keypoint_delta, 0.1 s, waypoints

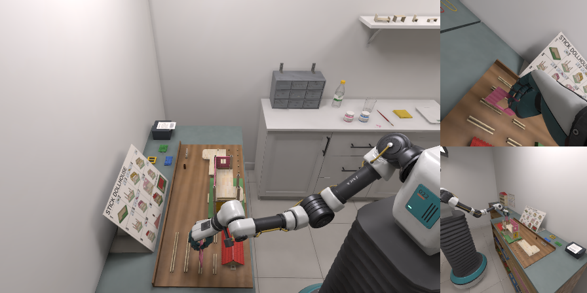R -70 981 588, -6 100 1, -100 -6 -5, 0, tips 16 44 121, 22 59 124, 4 58 122, -12 67 122, -27 69 110. Base. Camera 1119, 0 63 77, 100 0 0

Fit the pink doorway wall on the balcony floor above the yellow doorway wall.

R512455516500499501501499493t500507497i500496499m500497499r500500500l500500500 B501500500
